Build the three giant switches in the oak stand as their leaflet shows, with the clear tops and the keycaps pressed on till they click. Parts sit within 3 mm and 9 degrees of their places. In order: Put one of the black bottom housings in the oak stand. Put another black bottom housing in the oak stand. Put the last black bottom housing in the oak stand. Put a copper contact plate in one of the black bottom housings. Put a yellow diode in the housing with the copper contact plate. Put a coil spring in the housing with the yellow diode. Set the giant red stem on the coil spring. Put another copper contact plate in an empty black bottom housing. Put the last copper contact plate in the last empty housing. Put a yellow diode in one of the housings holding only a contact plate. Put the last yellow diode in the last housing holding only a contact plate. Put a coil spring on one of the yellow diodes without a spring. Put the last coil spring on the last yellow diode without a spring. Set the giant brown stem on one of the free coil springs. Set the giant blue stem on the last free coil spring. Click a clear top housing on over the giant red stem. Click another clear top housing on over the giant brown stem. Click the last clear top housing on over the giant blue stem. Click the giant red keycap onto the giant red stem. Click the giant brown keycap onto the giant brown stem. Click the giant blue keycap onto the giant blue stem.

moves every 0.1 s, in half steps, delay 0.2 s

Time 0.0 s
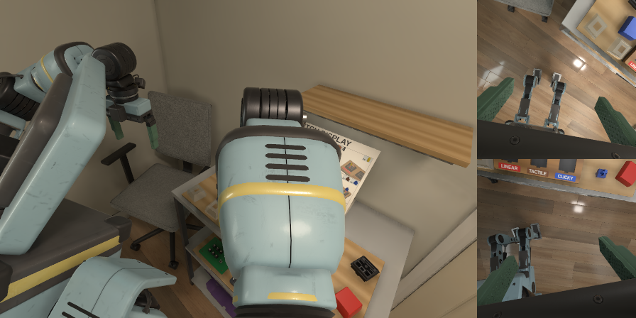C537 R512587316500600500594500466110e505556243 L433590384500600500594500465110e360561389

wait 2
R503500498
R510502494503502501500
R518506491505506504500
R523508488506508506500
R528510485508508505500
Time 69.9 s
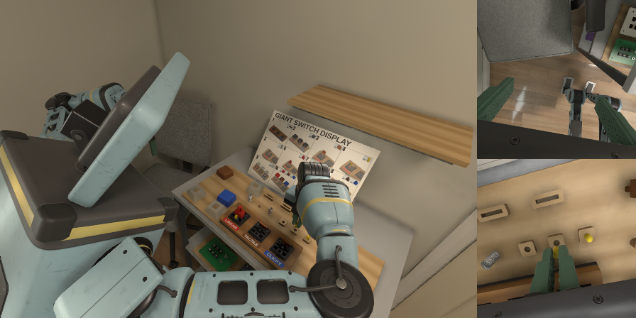C537 R556651366500600500574500432008e546600289 L411637444501600501573500432110e336600455

R399482473
R388498470501498502500
R392510469
R407518475e498498492
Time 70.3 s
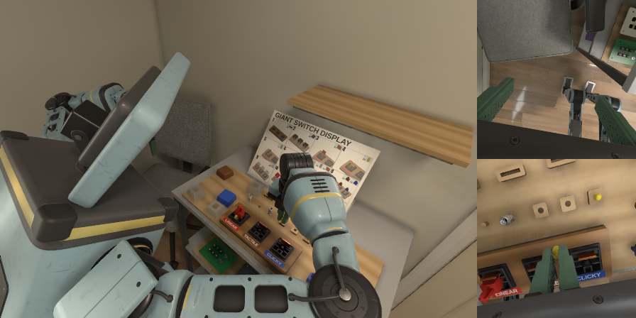C537 R539644361500600500574500433008e544595285 L411637444501600501573500432110e337600455

R440526485e500500493
R471528494
R492520498
R499506498500500500500
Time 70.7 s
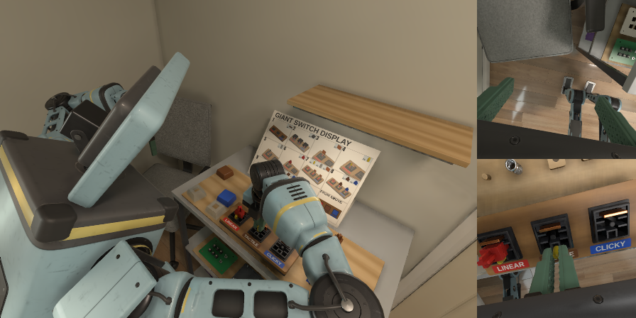C537 R522648357499600501574501433008e544595282 L411637444501600501573500432110e337600455

hold
hold
hold
hold
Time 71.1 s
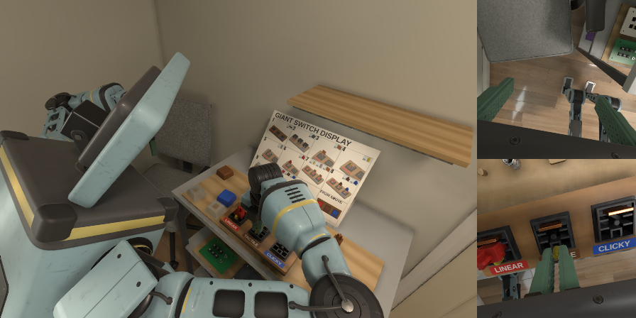C537 R522649356499600501574501433008e544596282 L411637444501600501573500432110e337600455

R498502501
R498504501
R501506502
R501510502
R500512500
R500512500
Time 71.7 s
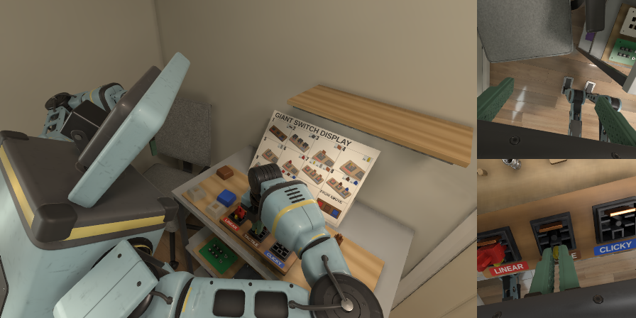C537 R522650357499600500574501433008e544597282 L411637444501600501573500432110e337600455

R500510500
R500510500
hold
hold
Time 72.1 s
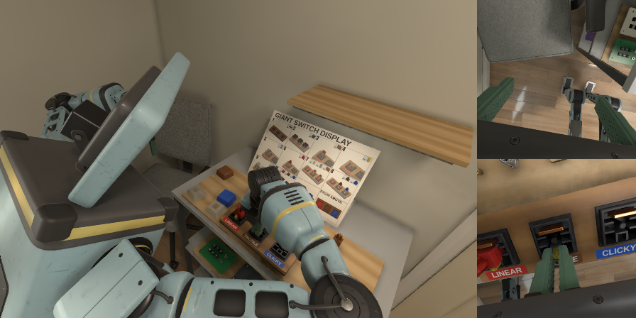C537 R522653357499600501574501433008e544598282 L411637444501600501573500432110e337600455

hold
R500500500500500500508
hold
hold
hold
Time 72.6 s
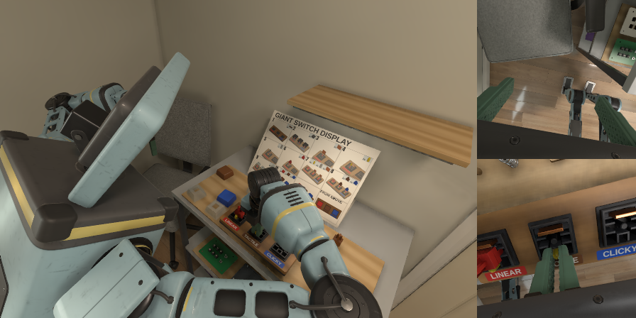C537 R522653357499600500574501433014e545598282 L411637444501600501573500432110e337600455

R500492500
R500478500
R503472501
R510476501
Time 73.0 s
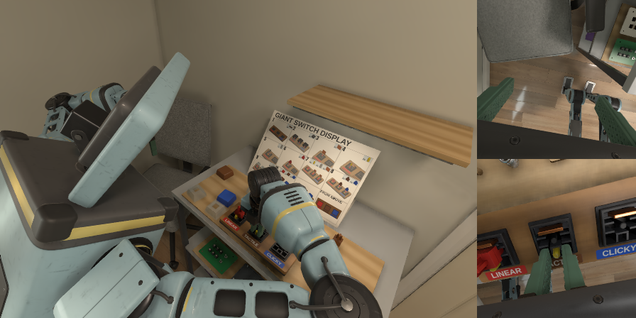C537 R522652357499600500574501433016e544598282 L411637444501600501573500432110e337600455

R533484501500500500503
R571494501
R604500502e499506487
R623502502e500504496
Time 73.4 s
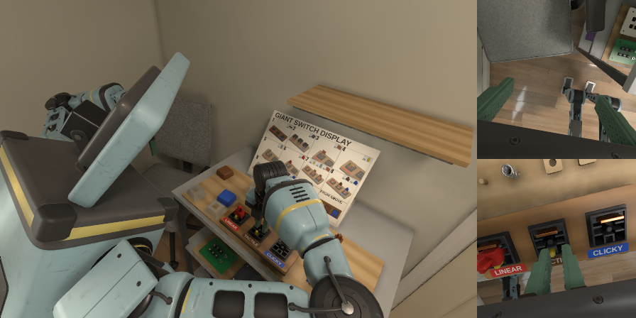C537 R527647357500600501574501433019e544597281 L411637444501600501573500432110e337600455

R626506503e501504502
R624520504
R603528503
R568534501
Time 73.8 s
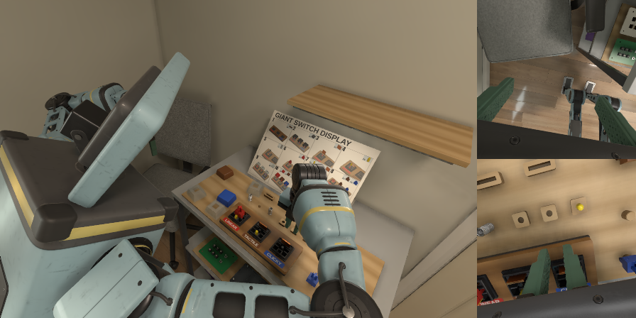C537 R553649357499600501574501433019e544598280 L411637444501600501573500432110e337600455

R534526503
R513512502
R503502501
hold
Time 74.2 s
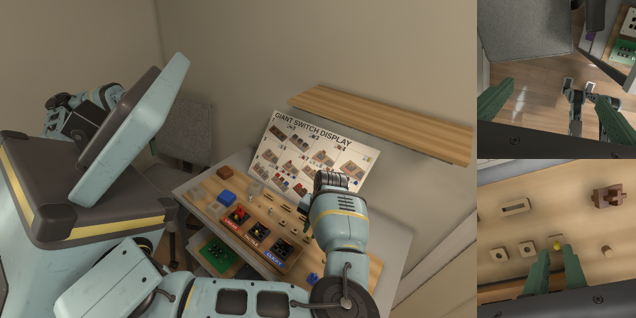C537 R566655358499600501574501433019e545601283 L411637444501600501573500432110e336600455

hold
R500510500500502500500
R500520500
R498526501
R498522501
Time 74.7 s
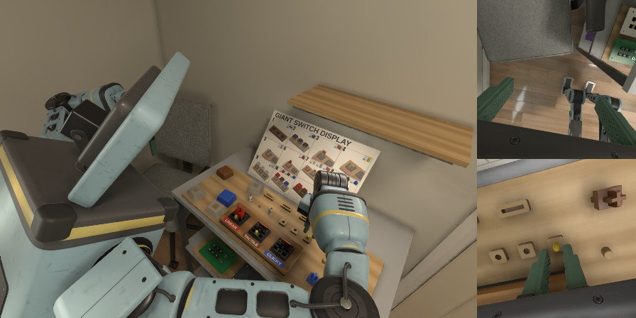C537 R566655358500600501574501433019e545601283 L411637444501600501573500432110e336600455

R500514500
R502506499500500500489
hold
R500500500
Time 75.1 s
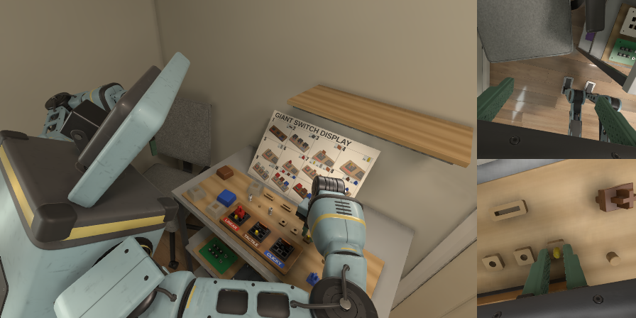C537 R565660358500600501574501432019e545603283 L411637444501600501573500432110e337600455

hold
R500498500
R500486500500500500497
R497466499
R486438492
